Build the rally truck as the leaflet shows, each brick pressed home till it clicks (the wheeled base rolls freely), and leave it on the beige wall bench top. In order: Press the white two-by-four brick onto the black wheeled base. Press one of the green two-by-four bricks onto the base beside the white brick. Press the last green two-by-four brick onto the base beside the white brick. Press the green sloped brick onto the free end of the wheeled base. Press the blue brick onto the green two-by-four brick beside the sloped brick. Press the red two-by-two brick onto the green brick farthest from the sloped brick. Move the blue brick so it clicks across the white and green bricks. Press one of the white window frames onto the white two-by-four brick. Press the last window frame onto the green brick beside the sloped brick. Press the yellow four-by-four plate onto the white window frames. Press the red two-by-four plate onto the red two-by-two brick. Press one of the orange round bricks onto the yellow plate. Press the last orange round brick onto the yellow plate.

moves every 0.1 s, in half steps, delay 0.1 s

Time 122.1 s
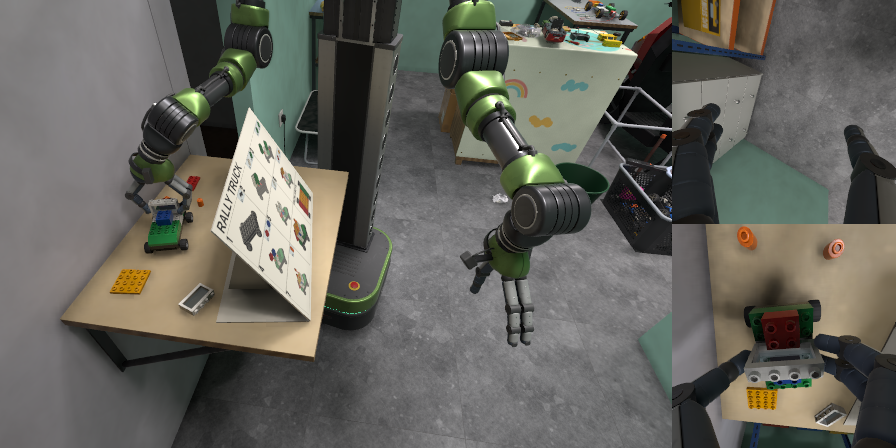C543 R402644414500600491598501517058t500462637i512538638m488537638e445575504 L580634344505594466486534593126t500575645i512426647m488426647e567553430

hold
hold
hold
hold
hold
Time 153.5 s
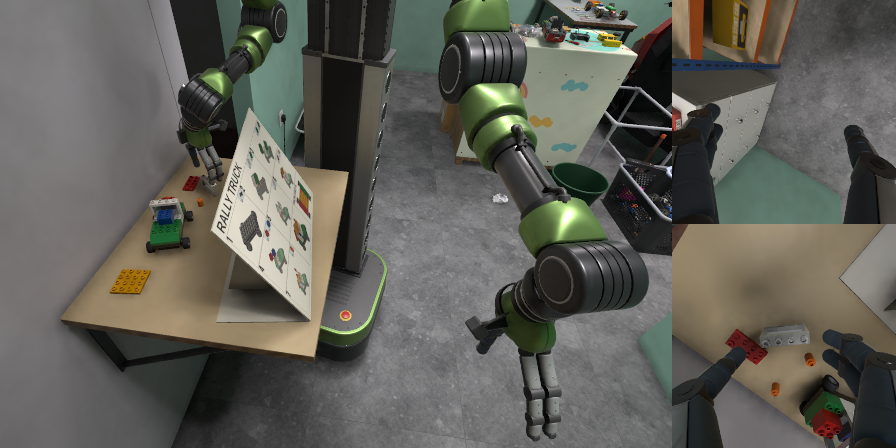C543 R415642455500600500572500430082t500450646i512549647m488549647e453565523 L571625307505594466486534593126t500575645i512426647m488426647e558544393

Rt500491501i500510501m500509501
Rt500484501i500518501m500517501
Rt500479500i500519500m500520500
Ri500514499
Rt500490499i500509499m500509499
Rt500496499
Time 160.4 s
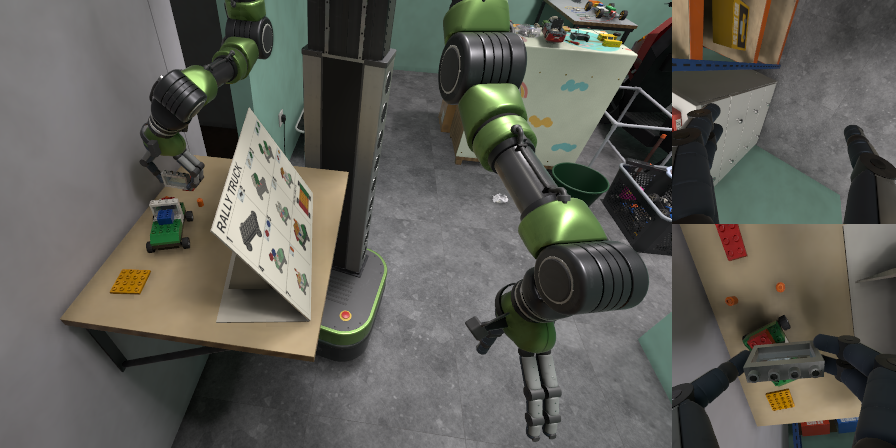C543 R409628418500600501600500491059t500461636i512537637m488537637e445570500 L571625307505594466486534593126t500575645i512426647m488426647e558544393

R471518403500450500500
R479536432500462500500
R486546457500474500500
R493542482
R498534494
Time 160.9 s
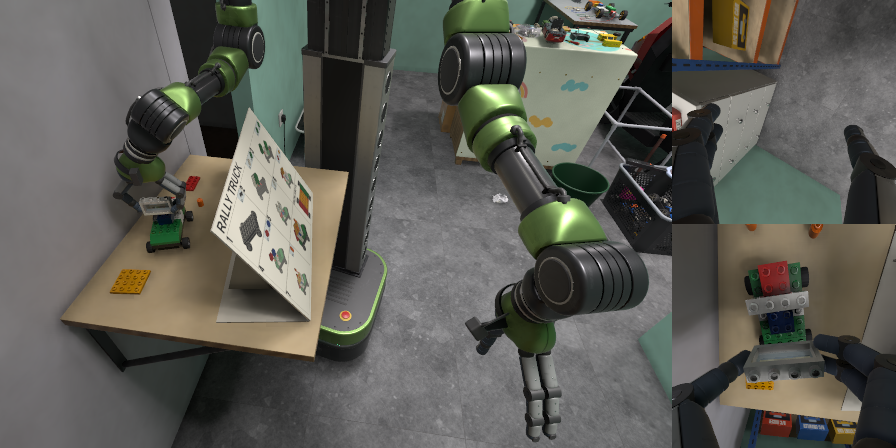C543 R405635403500600502598499519059t500461636i512537637m488537637e442570488 L571625307505594466486534593126t500575645i512426647m488426647e558545393

hold
R500508503
hold
hold
R501502504497496500500
R502506506
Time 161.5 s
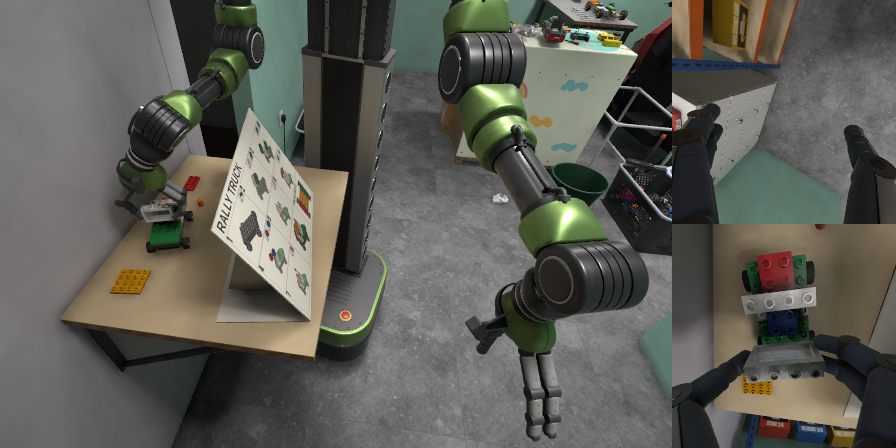C543 R405637402500600502598500519059t500461636i512537637m488537637e442570489 L571625307505594466486534593126t500575645i512426647m488426647e558544393

R501510507497496500500
R499512506
R500514503
R500516503
R500514503
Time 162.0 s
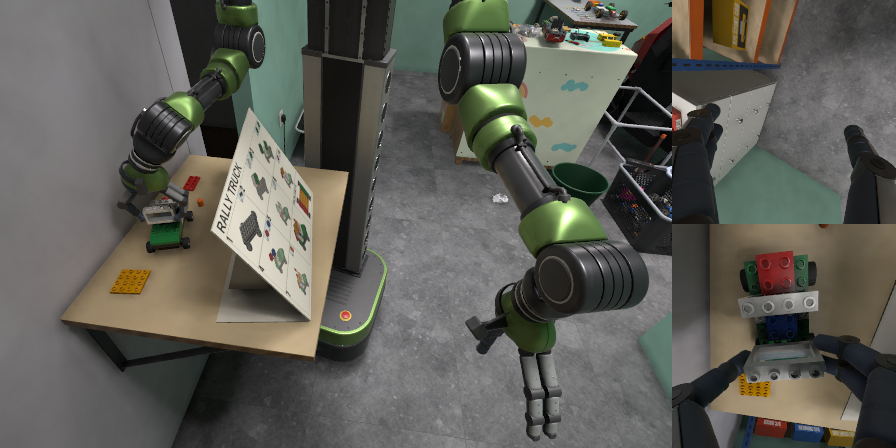C543 R405640403500600500598500521059t500461636i512537637m488537637e443570489 L571625307505594466486534593126t500575645i512426647m488426647e558544393

R499512506
R499510506
R499510506
R499508506
R498508504
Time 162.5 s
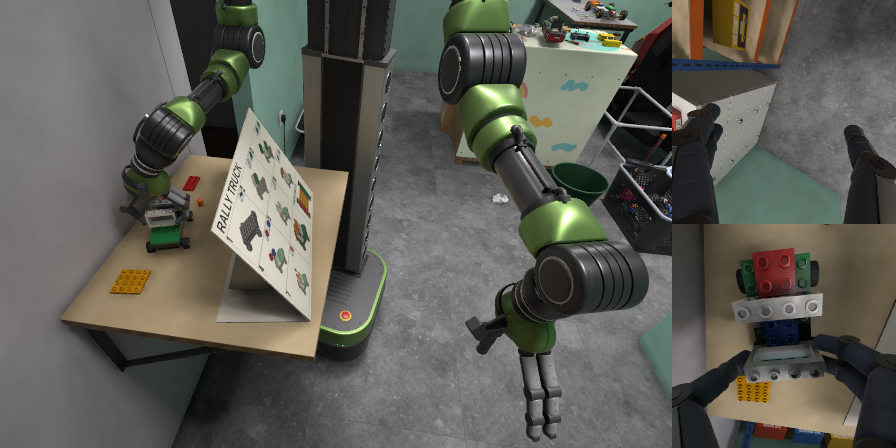C543 R405643403500600500598500521059t500461636i512537637m488537637e443570490 L571625307505594466486534593126t500575645i512426647m488426647e558544393

R498506504
R500506503
R500506503
R500508503
R500508503502500499500
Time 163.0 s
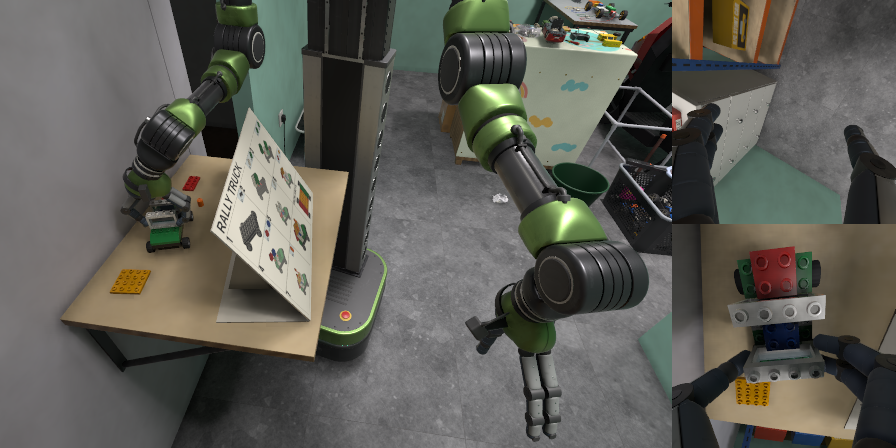C543 R405644404500600500598500521058t500461636i512537637m488537637e443570489 L571625307505594466486534593126t500575645i512426647m488426647e558544393

hold
hold
hold
hold
hold
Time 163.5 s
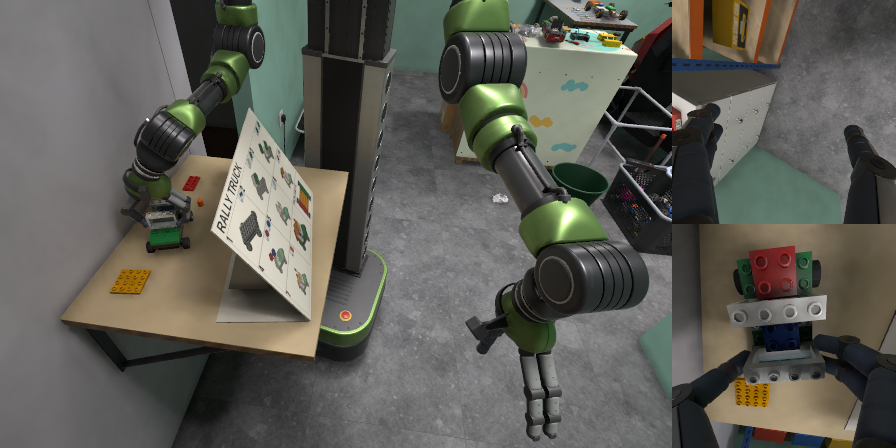C543 R405644403501600501598499521058t500461636i512537637m488537637e443570489 L571625307505594466486534593126t500575645i512426647m488426647e558544393

hold
hold
hold
R499506506t500506499i500496499
Rt500514497i500490498m500490498
R499508506t500523493i500484496m500484496
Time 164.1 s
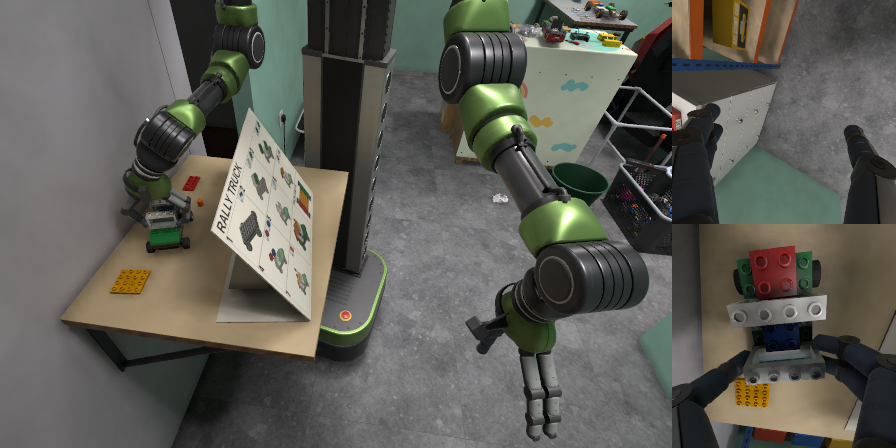C543 R405644403501600501598499521058t500461636i512537637m488537637e443570489 L571625307505594466486534593126t500575645i512426647m488426647e558544393

R501510504t500525491i500482495m500481495
R502510506i500481495m500481495
R502512506
R503516507
R503520507i500482495
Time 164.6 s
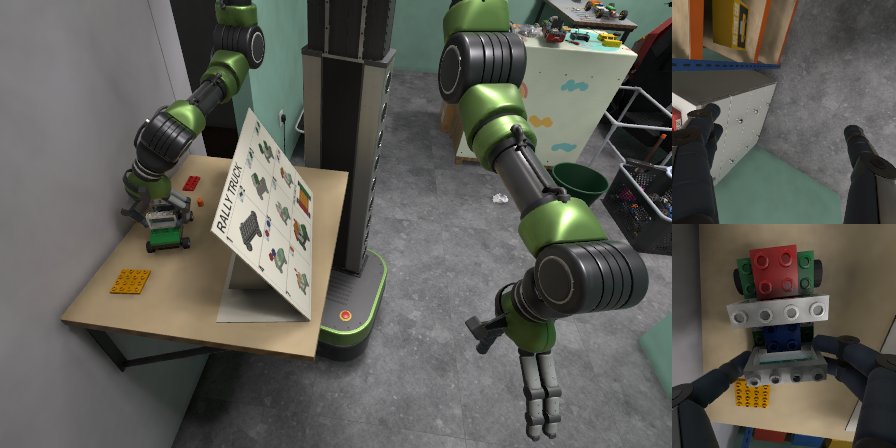C543 R405645404500600501598499521055t500464635i512536636m488536636e442570489 L571625307505594466486534593126t500575645i512426647m488426647e558544393

R503520507502500499500
R505522509
R503522510
hold
hold
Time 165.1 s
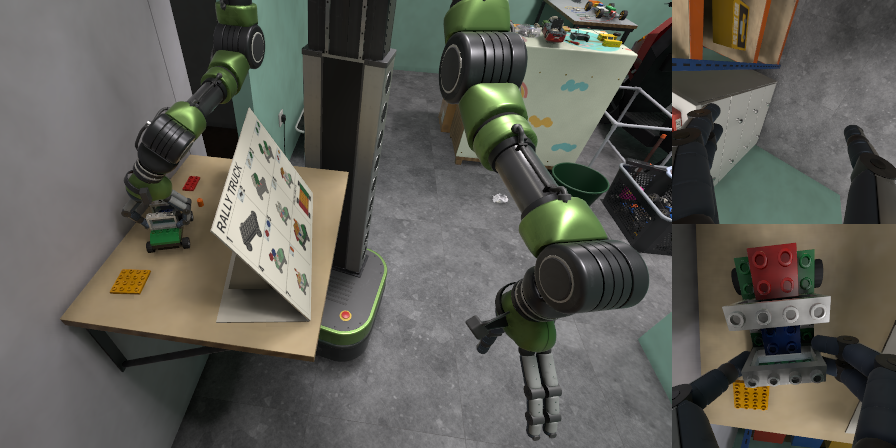C543 R405646404500600501598499521055t500463634i512535635m488535636e442570489 L571625307505594466486534593126t500575645i512426647m488426647e558544393

R502520509t500523492i500484496m500483496
R502510506t500512498i500492499m500492499
R501498504t500500501i500500501m500500501
R501496504500500500500t500498503i500501503m500501503
Rt500498505i500502505m500502505
Rt500497506i500501505m500501505
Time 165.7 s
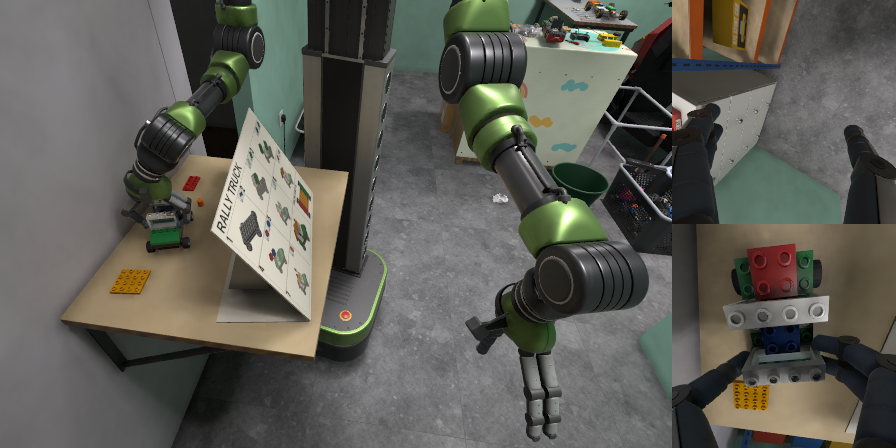C543 R405645404501600501598499521060t500460636i512537637m488538637e443570489 L571626307505594466486534593126t500575645i512426647m488426647e558544393

R500496503t500498507i500504507m500504507
R500484503t500496506i500505505
R498470501t500498503m500503503
R500450497500502500500m500501501
R502438486500504500500t500504495i500496494m500496494
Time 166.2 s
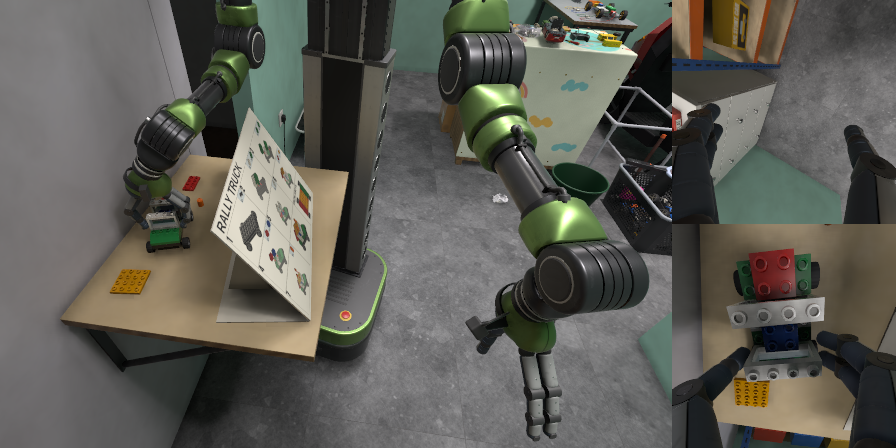C543 R405642404501600501598499521070t500456644i512543645m488542645e443570490 L571625307505594466486534593126t500575645i512426647m488426647e558545393

R504448451502512499500t500511487i500490488m500490488
R502474416502518496500t500508499i500495500m500495500
R484516397502520499500t500501497i500499497m500499497
R464552395500518503500t500503495i500499497m500499497
R451564404498516504500t500510494i500492495m500492495
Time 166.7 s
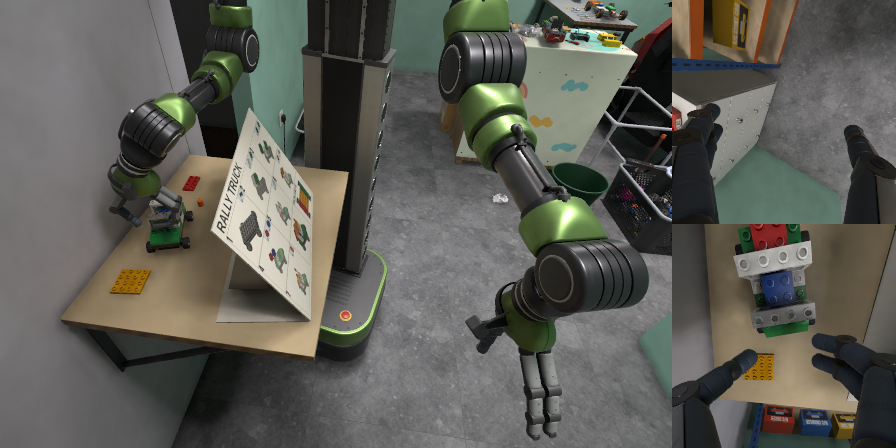C543 R404637390501600502599498511055t500463638i512536639m488536639e439568471 L571625307505594466486534593126t500575645i512426647m488426647e558544393

R451560414497514503500t500500496i500500496m500500496
R458550431496512501500t500501499i500499499m500499499
R469544448496510501500t500508497i500494498m500494498
R481536469t500501499i500500499m500500499
R492528486t500507497i500495498m500495498
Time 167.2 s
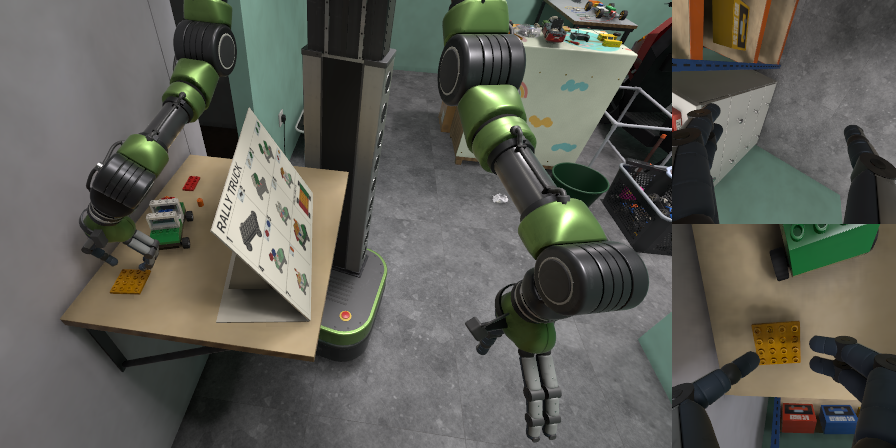C543 R395649373500600500600500502045t500469632i512532635m488531634e433560452 L571625307505594466486534593126t500575645i512426647m488426647e558545393

R497518497t500494498i500503497m500503497
R500508503
Ri500503498
hold
hold
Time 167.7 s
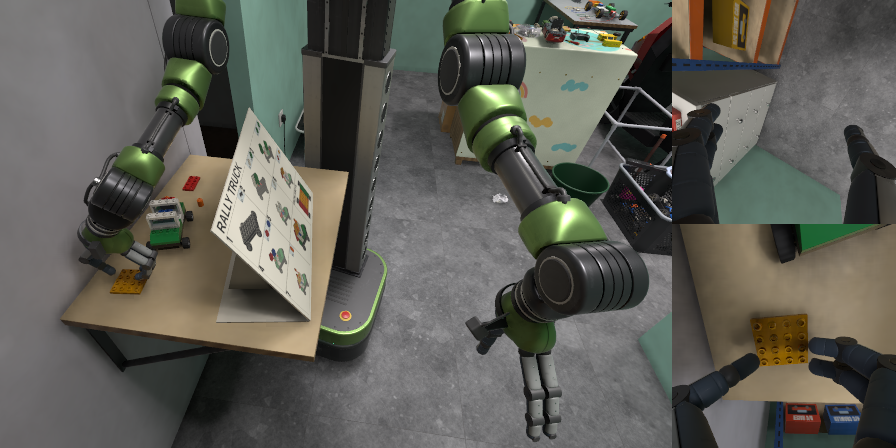C543 R394653371500600500600500501047t500467630i512532631m488532631e432558447 L571625307505594466486534593126t500575645i512426647m488426647e558545393

hold
R500508503500502500500
R500516503
R500524503
R500526503
R500522503
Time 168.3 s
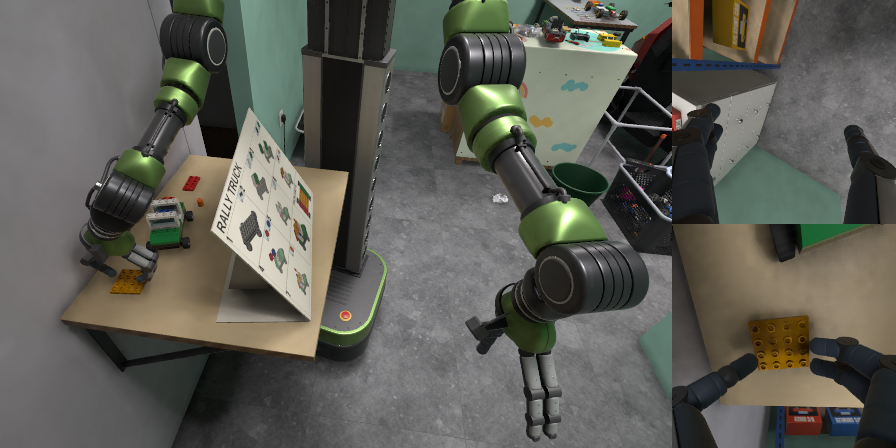C543 R395656371500600500600500500048t500467630i512532631m488532631e431555443 L571625307505594466486534593126t500575645i512426647m488426647e558545393

R500516503
R498508504
hold
hold
hold
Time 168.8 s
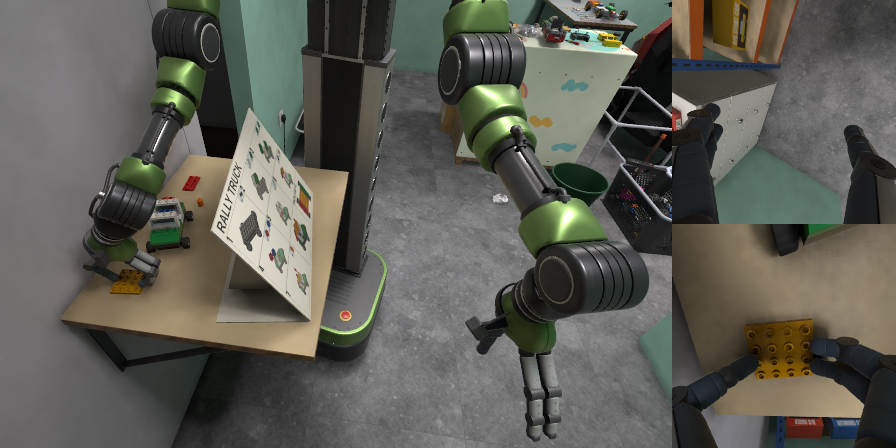C543 R394659371500600500600500500048t500467629i512532631m488532631e430553440 L571625307505594466486534593126t500575645i512426647m488426647e558545393

hold
Rt500505501i500495500m500495500
hold
Ri500499500m500495500
Rt500505500m500500499
Rt500502499i500498499m500498499
Rt500504498i500496499m500496498
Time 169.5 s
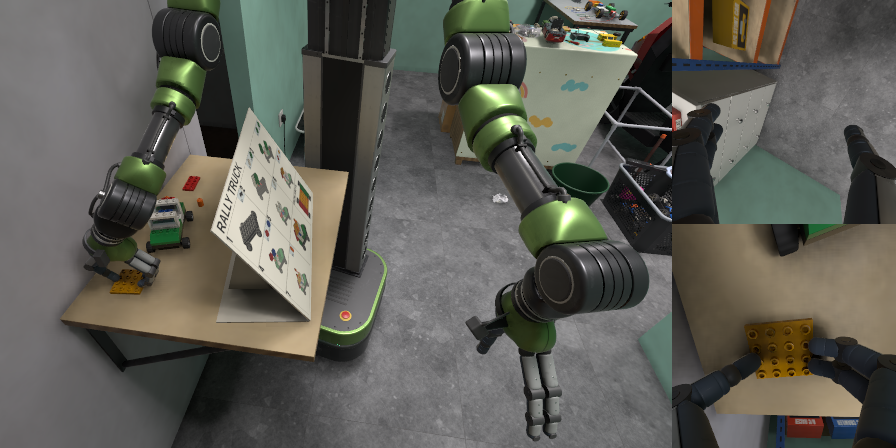C543 R394659371499600500600501500044t500470630i512531631m488531631e430553440 L571625307505594466486534593126t500575645i512426647m488426647e558545393

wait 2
R501498504
R501492504
R501484504
R502472506t500505498
R507458515502498499500
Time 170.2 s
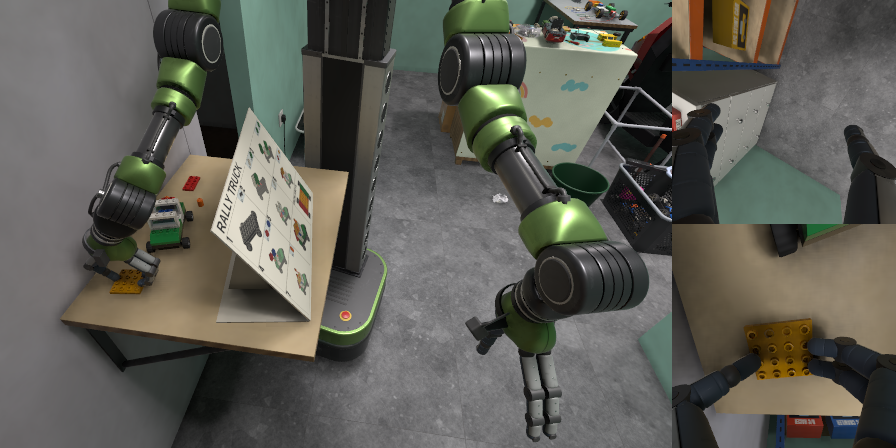C543 R394657371500600500600500500044t500469629i512530631m488530631e431555443 L571626307505594466486534593126t500575645i512426647m488426647e558545393

R516446523502496499500
R525434537503494500500
R533422550503492500500
R537410565504490499500
R534404578504488499500
